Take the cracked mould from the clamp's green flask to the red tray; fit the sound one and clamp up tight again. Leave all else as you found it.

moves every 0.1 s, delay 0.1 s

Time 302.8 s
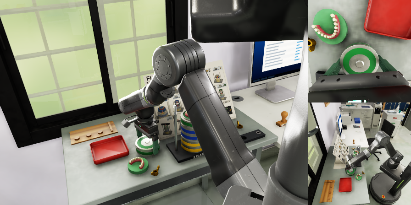C527 R482661462500600500441500580104e511544397

hold
hold
hold
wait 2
R501490499
R501478499
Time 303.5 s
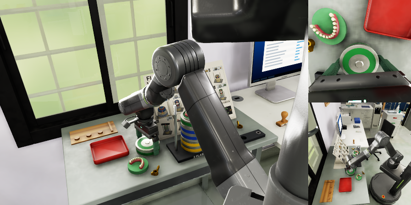C527 R482661463500600500441500580110e511544397

R501463499
R501453499
R500447499
R500446500
R501446500
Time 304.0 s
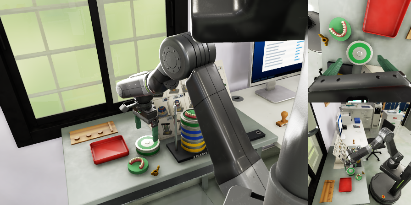C527 R482641462500600500441500580110e517536389

R501446499500500500460
R503446499500500500460
R507447498500500500460
R519453496500502500500
R532462494499505500500
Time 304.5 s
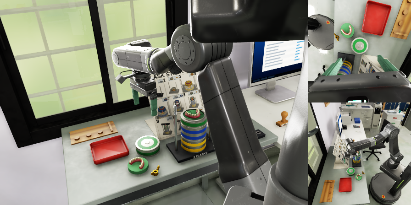C527 R483611462500600500441500580110e523529381

R544478493499507500460
R551492492500508500460
R553502491500508500460
R552507491500508499460
R548511492500508499500
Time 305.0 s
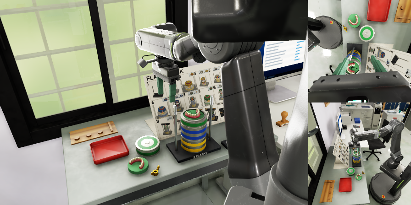C527 R507601459499600500451500587070e536522373

R544512492500507499500
R536512494500505500500
R527510495500504500500
R519507496500503499462
R512504497
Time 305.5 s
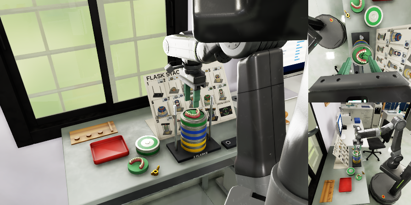C527 R529607456499600499462500593041e544520369

R506502498
hold
hold
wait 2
R501507499500501500500
R501516500
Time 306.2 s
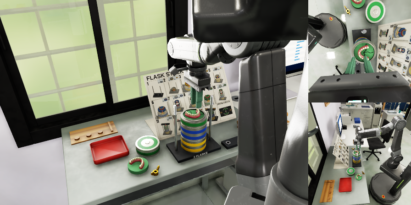C527 R532609456500600500463500593024e545519369

R501523500
R501524499
R501518499
R500511499501500501488
R500506499
